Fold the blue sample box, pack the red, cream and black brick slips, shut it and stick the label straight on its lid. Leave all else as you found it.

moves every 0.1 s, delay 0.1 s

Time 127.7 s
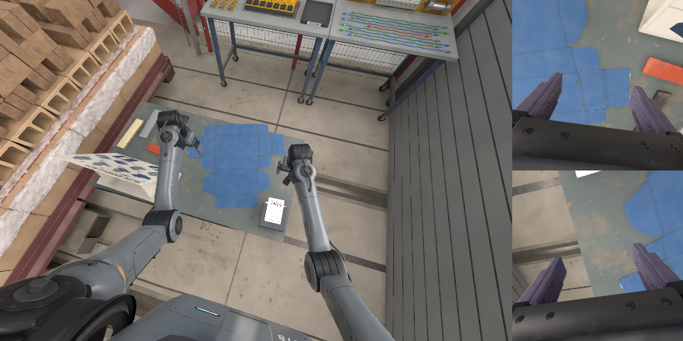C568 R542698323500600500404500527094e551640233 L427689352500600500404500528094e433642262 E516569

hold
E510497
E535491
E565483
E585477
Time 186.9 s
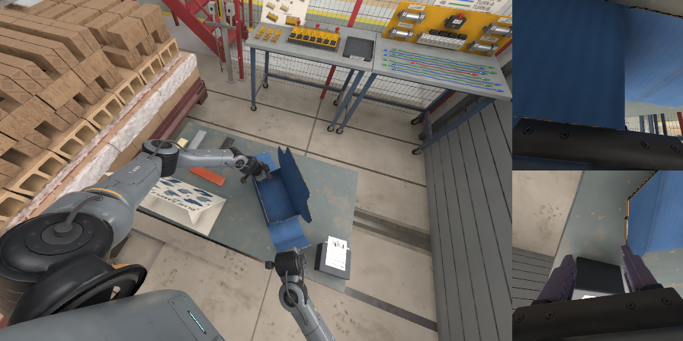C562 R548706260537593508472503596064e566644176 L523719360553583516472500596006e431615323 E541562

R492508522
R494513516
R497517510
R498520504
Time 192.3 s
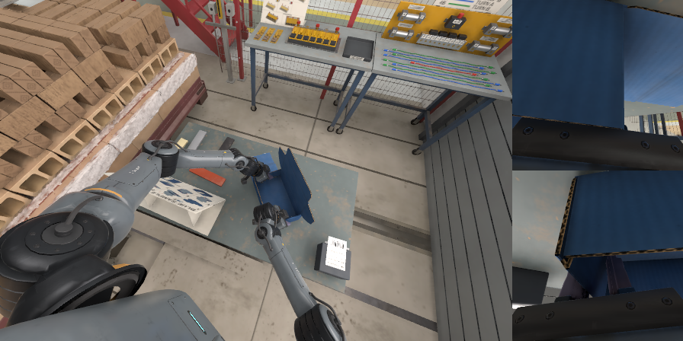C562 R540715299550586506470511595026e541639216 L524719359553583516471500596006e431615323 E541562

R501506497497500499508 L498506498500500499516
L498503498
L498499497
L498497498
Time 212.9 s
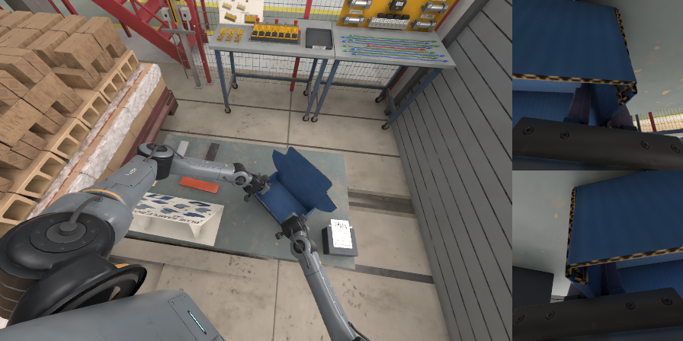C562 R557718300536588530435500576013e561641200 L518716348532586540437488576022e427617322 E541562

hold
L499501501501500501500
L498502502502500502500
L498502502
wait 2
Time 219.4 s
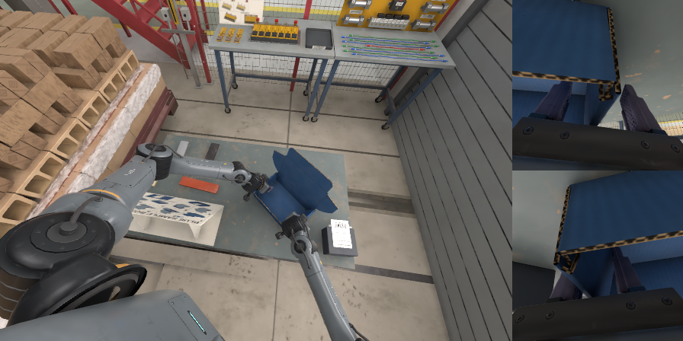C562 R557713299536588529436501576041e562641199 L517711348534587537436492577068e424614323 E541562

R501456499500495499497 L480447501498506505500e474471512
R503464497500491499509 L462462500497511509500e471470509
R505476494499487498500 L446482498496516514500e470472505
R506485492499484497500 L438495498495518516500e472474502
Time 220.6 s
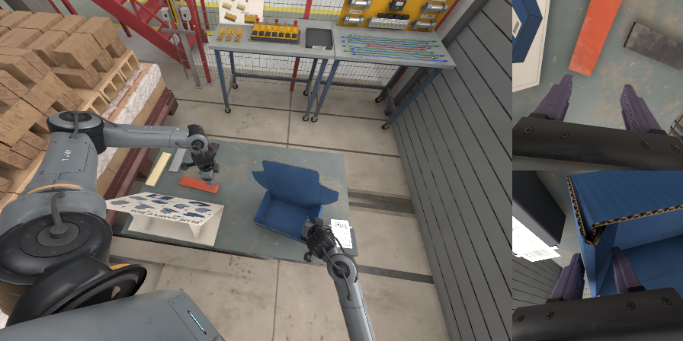C562 R564693291520587545403510522040e570642180 L447695347490599509508492599068e395587324 E541562

R507499493499482497500e514492493 L450522501496514513500
R508499492499483498500 L467523500498509509500
R508499493499483498500 L486511500499504504500
R507499493499482498500
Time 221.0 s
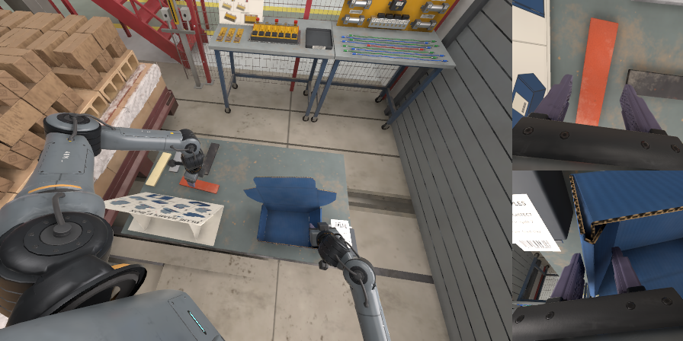C562 R568692288509587548401515492040e577638176 L428702348475597507527500596068e392588322 E541562

R507498493499482498500
R507499492499482497500 L501501499
R508499492499482497500
R507499492499483498500
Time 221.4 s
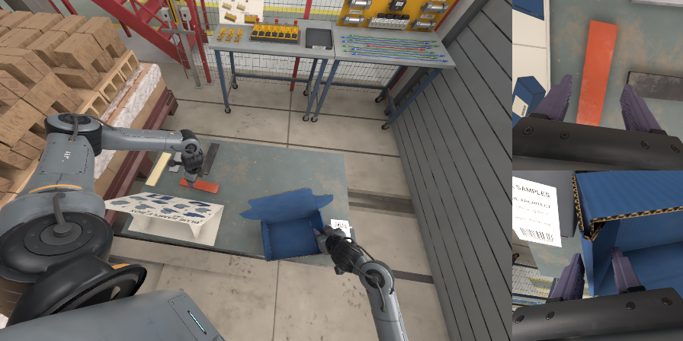C562 R571692285500587549407518468040e581635175 L428703348475597507527500596068e393588322 E541562

R508498492499483498500
R507499491499482497500
R508499491499482497500 L500500500
R506499493499487498500
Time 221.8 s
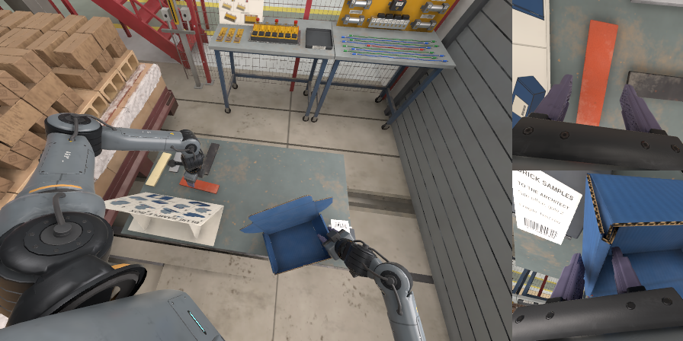C562 R574691281491588546420521444040e587631174 L428703348475597507526500596068e393588322 E541562

R503500497500494499500
hold
hold
hold
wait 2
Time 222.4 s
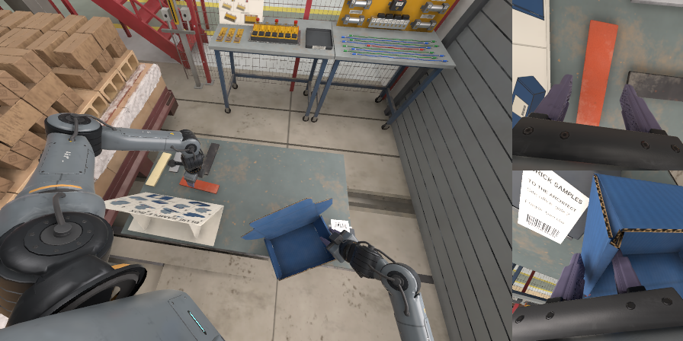C562 R575691280488588545425522437040e589629174 L428703348475597507526500596068e393588322 E541562

R499501501 L501500500
hold
L500499501
hold
L500500500
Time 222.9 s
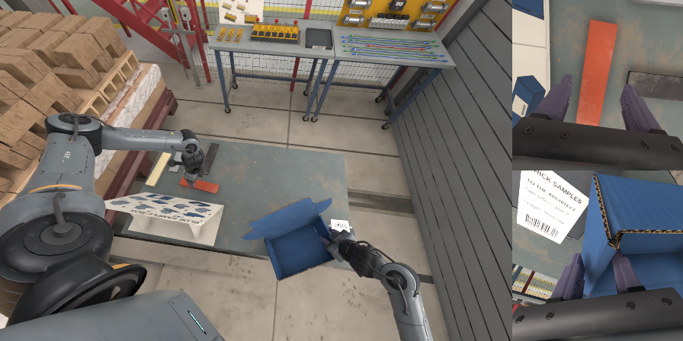C562 R575691280488588545425522437040e589629174 L428702348475597507526500596068e393588322 E541562

L500504500
L500524499
L499543498
R500500499 L499542497500499500500
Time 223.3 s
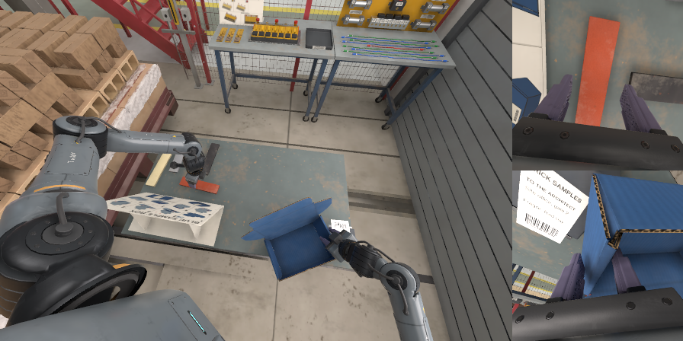C562 R575691280488588545425522437040e589629174 L428712348475597507526500596068e396593323 E541562

L500530499
L500515500
hold
hold
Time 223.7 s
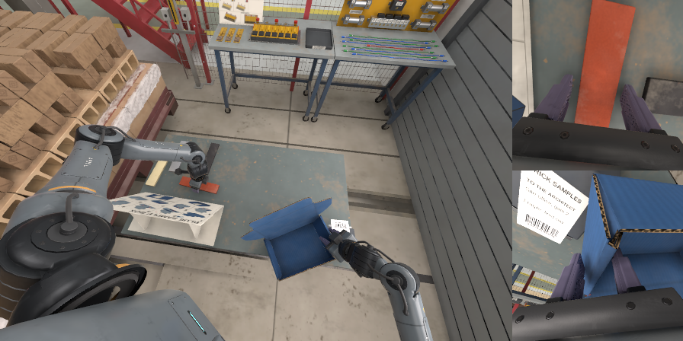C562 R575691280488588545425522437040e589629174 L428721347475597507526500597068e399598322 E541562

hold
L500500500500500500460
L500500500500500500460
L500500500500500500460
hold
L500500500500500500460
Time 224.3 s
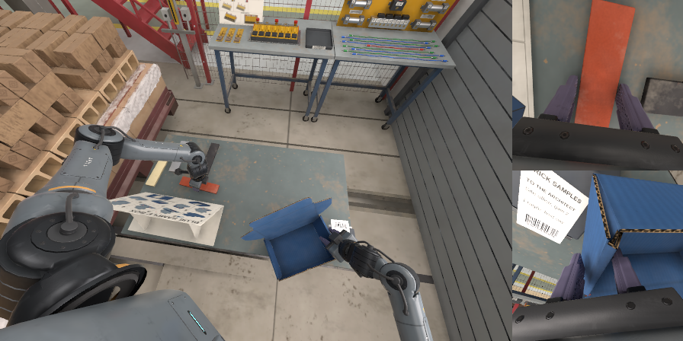C562 R575691280488588545425522437040e589629174 L428720347475597507526500597050e399598322 E541562

L500500500500500500490
L500496500500500500490e500495502
L500474500500500500490e491482502
L502450500
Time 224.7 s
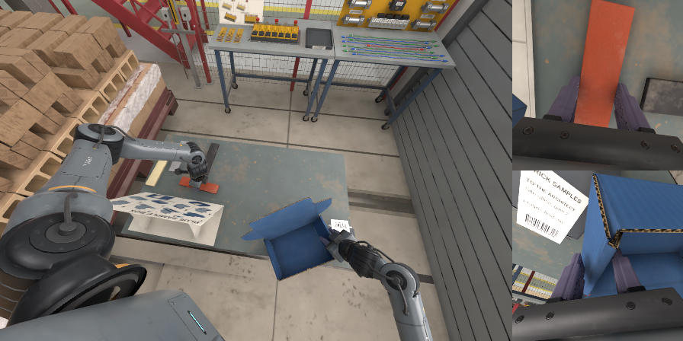C562 R575691280488588545425522437040e589629174 L428716347475597507526500597049e398595323 E541562

L509442498500502500500
L522446494500504500500
L539463488500506500500
L551481483500509501500
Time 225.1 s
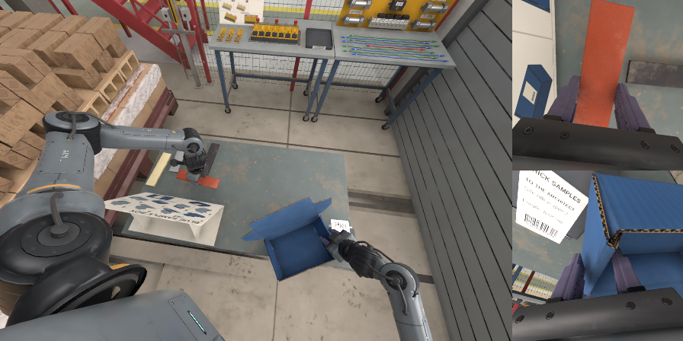C562 R574691280488588545425522437040e589629174 L437694344476597509531499595049e395587324 E541562

L559492480500511500500e540514517
L560496480500511500500e550505521
L559497481500510500500e557498521
L559497480500510500500e562494518
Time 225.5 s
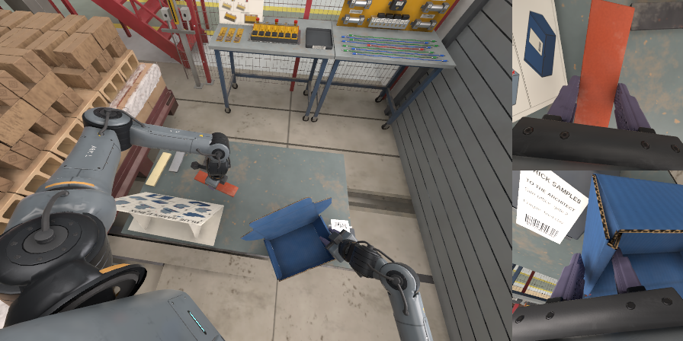C562 R575691280488588545425522437040e589629174 L463692335477597513546499589049e416590332 E541562

L559498480499510500500e567490514
L559498480499510500500e571485509
L558497480500511500500e573479503
L558497480500511500500e570480496
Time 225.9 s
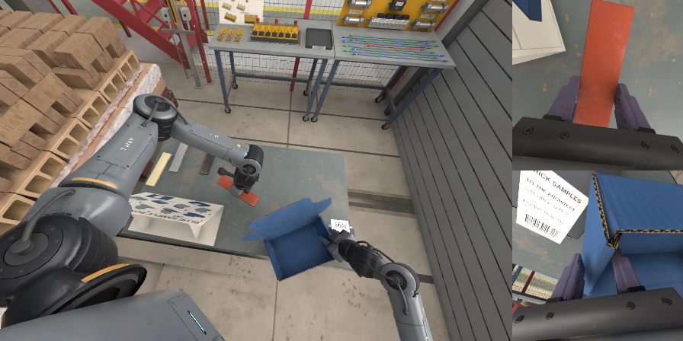C562 R575691280488588545425522437040e589629174 L489691326479597516560500580049e447584336 E541562

L559497481500510500500e562492489
L559497481500510500500e556502483
L558498481500510499500e555497479
L559500484500510499500e554494475
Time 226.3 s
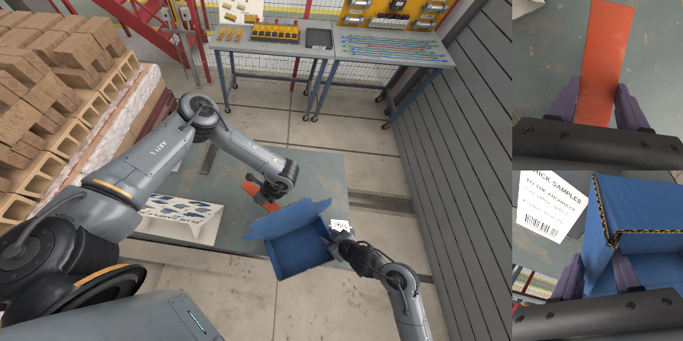C562 R575691280488588545425522437040e589629174 L512690319481597518570500571049e467582332 E541562

L557505499500508500500e546502473
L550510511500505500500e536509474
L530507510
L510501504
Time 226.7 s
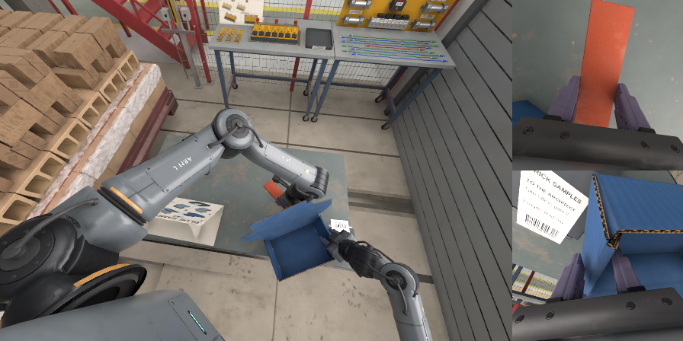C562 R575691280488588545425522437040e588629174 L536694319483597520577500564049e490584319 E541562

hold
hold
hold
hold
R502500501501509498490 L481499518
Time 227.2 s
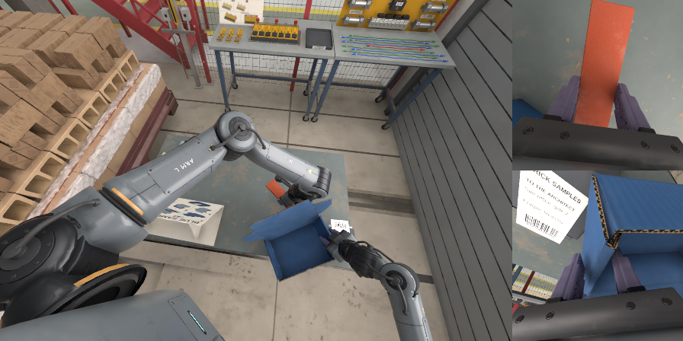C562 R575691280488588545425522437040e589629174 L536694320484597520577500564049e490583319 E541562

R503500502503518497490 L461497534
R501501503504521496460 L448497536
R502501502504520496500 L447498526501500499500e454489526
R503500500502513497500 L445500513e453489522
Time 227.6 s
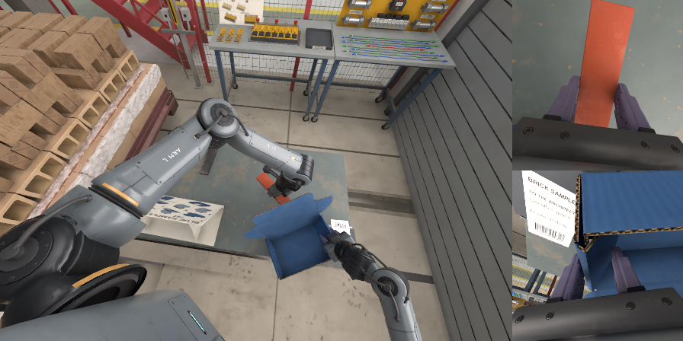C562 R576691281502587549415527455035e586632170 L521693330484597520577500564049e477581328 E541562

R501500500501504499500 L442500503501500499500e451492518
L441501499502499498500e442500515
L441501498502499498500e439505510
L441502497501500498500e435508504
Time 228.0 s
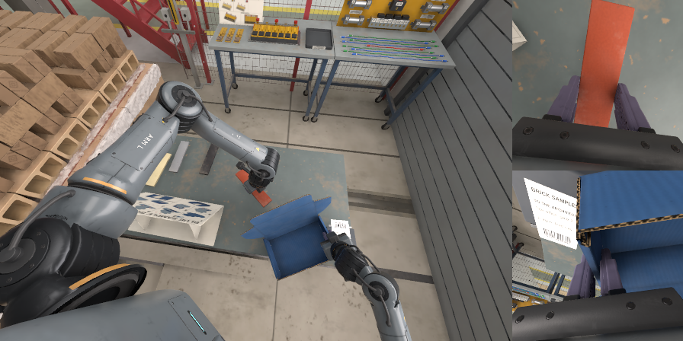C562 R576691281509586551411530466013e584633168 L496693334486596523577496564049e453578336 E541562

L441502497501500498500e433503500
L440502497502499499500e434503494
L445501498502499499500e435504488
L466500499e459502490
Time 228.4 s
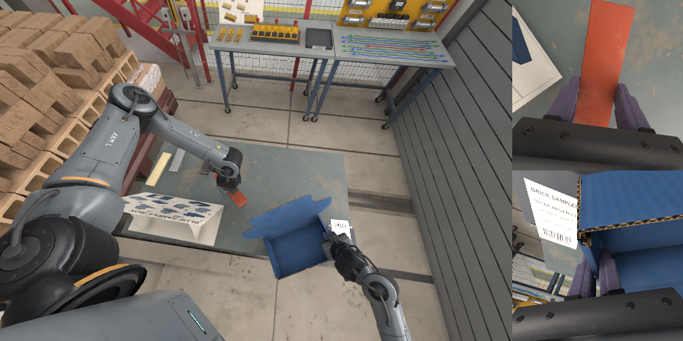C562 R576691281509586551411530466012e584633168 L467694332489596525576492564049e417581335 E541562

Le487499497
hold
L501500500
hold
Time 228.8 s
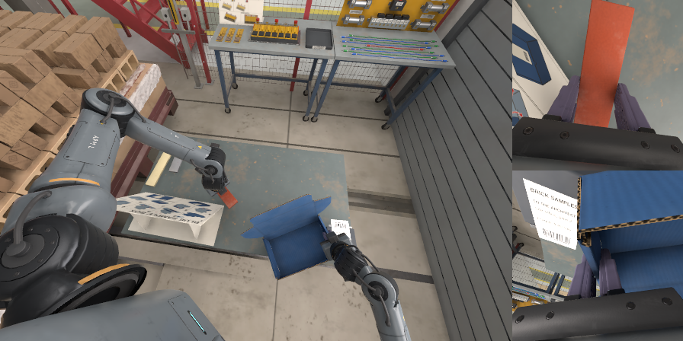C562 R576691281509586550411530466012e584633168 L461694332489596525576491564049e413581334 E541562

hold
hold
R501500501 L501499500500500499500
hold
hold
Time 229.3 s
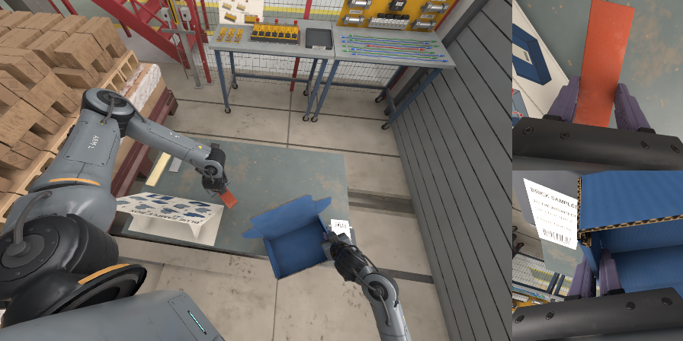C562 R576691281509586550411529466012e584633169 L461694332490596525576491564049e413580334 E541562

hold
R496498504501505505500
R491496508502510510500
R488496510503511512500
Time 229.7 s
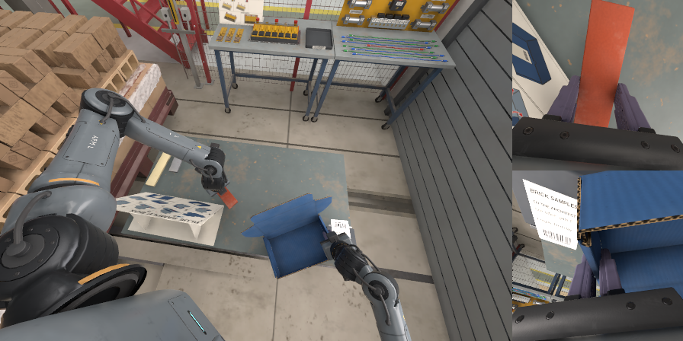C562 R575691282508586551408525471012e582635170 L462694332490596525576491564049e413580334 E541562

R488496510503511512500
R489496509503513511500
R489498510502514509500e490507505
R489501510502515507500
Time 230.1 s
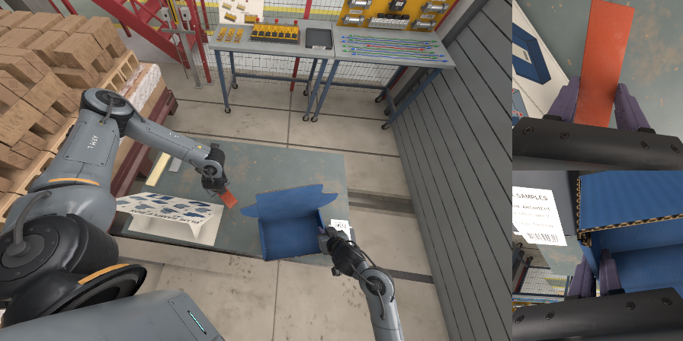C562 R570689286503585553401510490012e577638172 L461694332490596525576491564049e413580333 E541562

R490503510502515505500
R490506509501516503500
R492507509501516501500
R492507510501516500500
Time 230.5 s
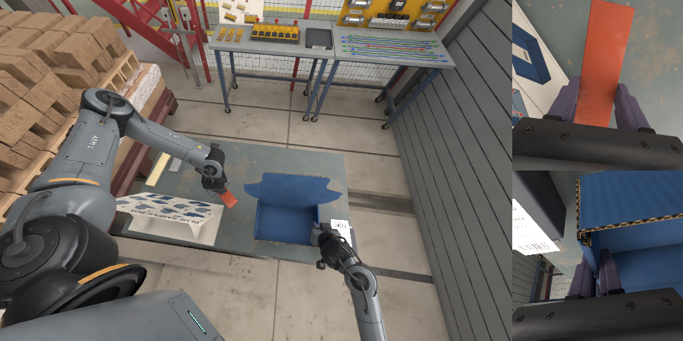C562 R566691290511584553401504515012e571642175 L461694332490596525576491564049e413580334 E541562

R492508508500517500500
R491508508500517500500
R491508508500516500500
R492508508500516500500
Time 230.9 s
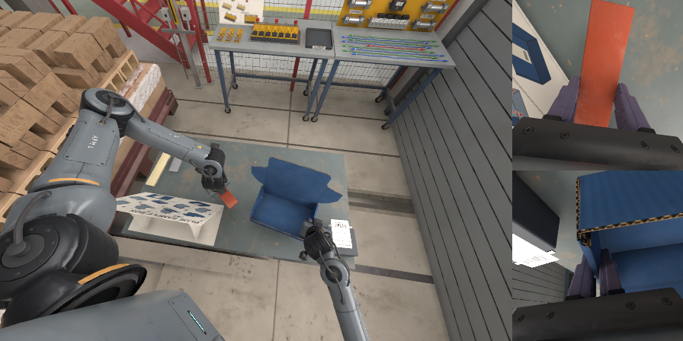C562 R563695294523584549407504537012e570642179 L461694332490596525576491564049e413580334 E541562

R492509508501516500500 L502500499
R492511507501516500500 L514502493504500496500
R493513506500516500500 L528505486508500491500
R494516505500515501500 L535506482509500489500
